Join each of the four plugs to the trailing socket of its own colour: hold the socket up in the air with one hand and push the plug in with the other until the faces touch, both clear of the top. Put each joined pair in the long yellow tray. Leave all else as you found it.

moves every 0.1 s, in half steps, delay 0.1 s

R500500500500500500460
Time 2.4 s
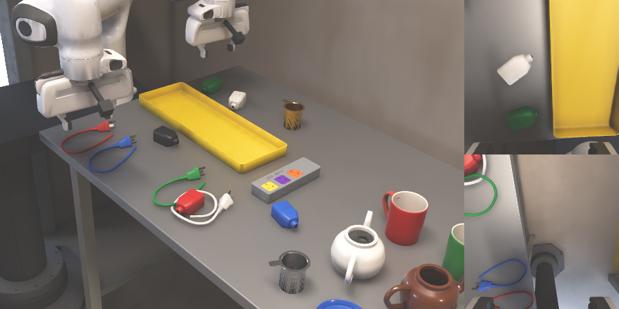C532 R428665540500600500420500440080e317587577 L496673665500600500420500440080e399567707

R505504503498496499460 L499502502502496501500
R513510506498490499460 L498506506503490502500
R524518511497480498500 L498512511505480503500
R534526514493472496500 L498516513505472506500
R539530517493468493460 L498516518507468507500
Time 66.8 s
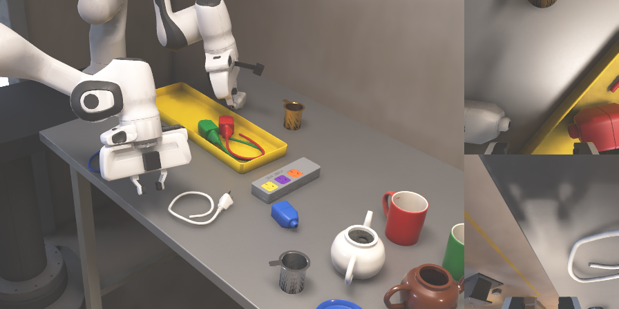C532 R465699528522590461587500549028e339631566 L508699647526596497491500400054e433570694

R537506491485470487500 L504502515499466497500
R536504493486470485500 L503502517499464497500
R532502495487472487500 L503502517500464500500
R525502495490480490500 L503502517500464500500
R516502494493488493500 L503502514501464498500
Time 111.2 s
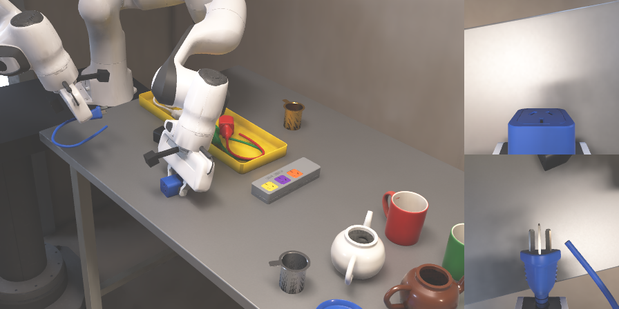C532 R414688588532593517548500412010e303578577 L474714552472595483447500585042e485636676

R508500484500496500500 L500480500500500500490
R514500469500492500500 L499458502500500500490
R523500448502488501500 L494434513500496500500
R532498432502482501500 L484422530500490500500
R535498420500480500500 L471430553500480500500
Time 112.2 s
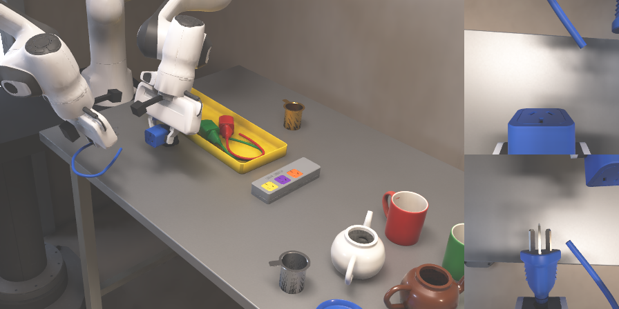C532 R429688555524593526572500431010e310592557 L461690574479594475425501566042e483613701

R539502457501486498500 L461492493502492501500
R541500489500492500500 L472496481
R536498515498496499500 L486500485
R524498521
R510498514
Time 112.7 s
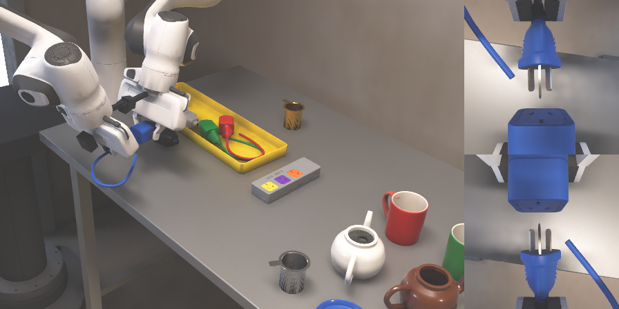C532 R439688551523593528577500437010e317600554 L455689572479595475423500564042e482611698

Le503508502
R500500500
hold
hold
hold
R501498503499502502500
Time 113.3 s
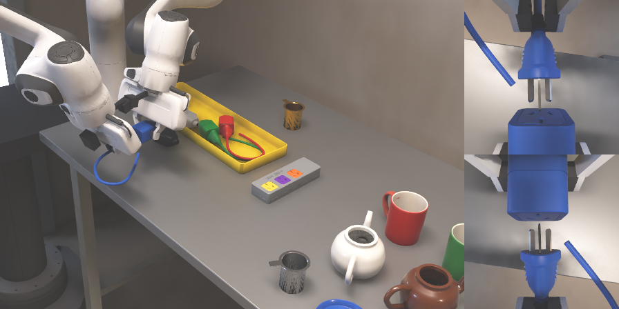C532 R439688552523593528577500436010e317600554 L455689572479594475423500563042e483612698

R498498506499502504500
R502498508
R504500505
R505500506
R506500509
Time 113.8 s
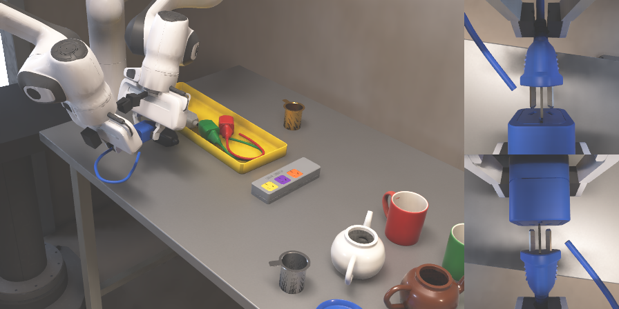C532 R440688553521594528577502436010e318601555 L455689572479594475423500564042e483612698

R508498513 L498500499
R512498515 L498500496
R514498519 L496500495
R516498523 L493500493
R515498525503498499500 L488498489
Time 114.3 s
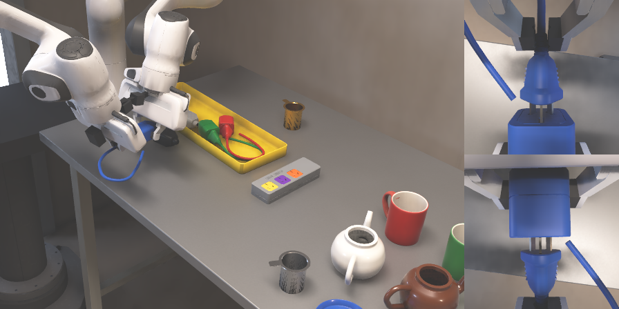C532 R442688556521594527576502435010e320602557 L455689572479595475423500563042e483612698

R514498526504498498500 L486500485
R517496531 L481500485
R520494535 L481498485
R516496533
R513496531 L480500487
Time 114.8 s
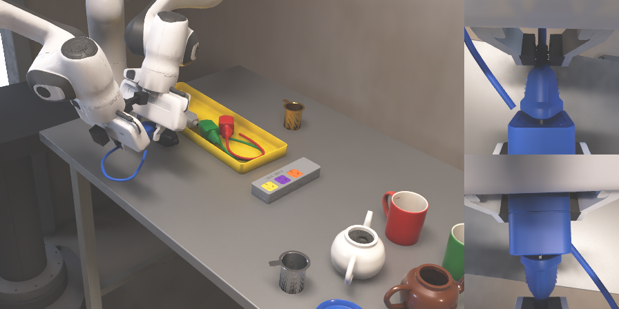C532 R444688557521594527576502435010e321603557 L455689571480595475422500563042e483612697

hold
hold
R509496523 L487500494
R503498517501498498500 L493500500
R499498509 L497500505
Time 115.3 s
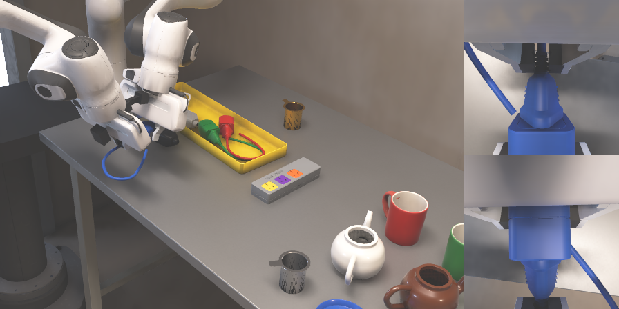C532 R444688557521594528576502435010e321602557 L455689571479595475423500563042e483612697

R497500501500500500500 L503500507
R498500496 L504500505
hold
hold
hold
Le480464491
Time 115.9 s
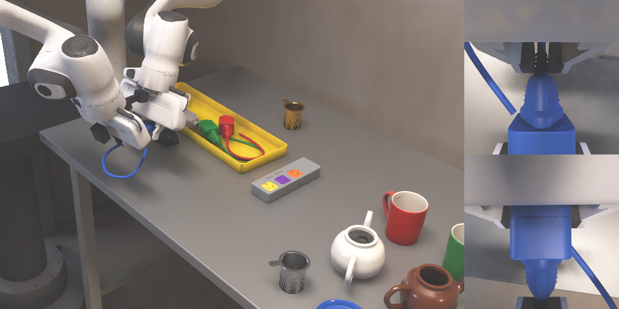C532 R444688558521594528577502436010e320602557 L455689572479594475423500564042e483612698

Le457428481
Le444418472
R497500493 Le440422471
Le438430470
Le435436468
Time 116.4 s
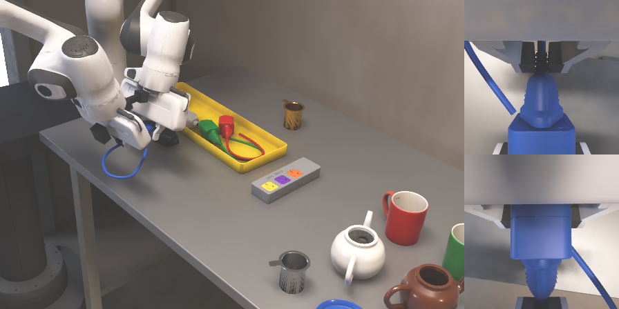C532 R444688558521594528577502436010e320602557 L455689572478594474423499564042e469593692

Le434444469
Le435450471
Le435456471
Le435462471
Le437468472
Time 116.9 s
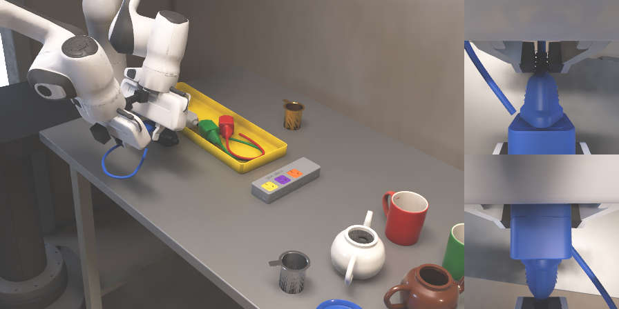C532 R444688558521594528577502436010e320602557 L454689572478594474423499564042e453582684

Le439472473
Le442476475
Le445480477
Le453486480
hold
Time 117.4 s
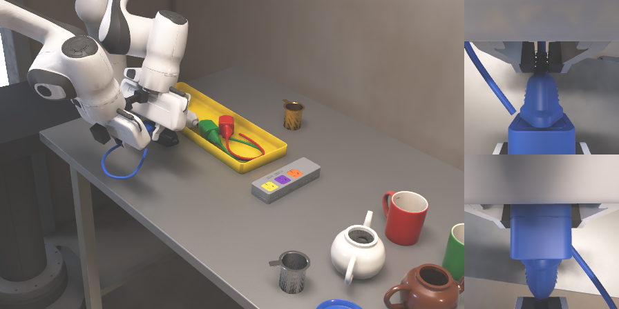C532 R443688558521594528577502436010e320602557 L454689572478594475423499564042e440576678

hold
hold
R500500500500500500500
hold
hold
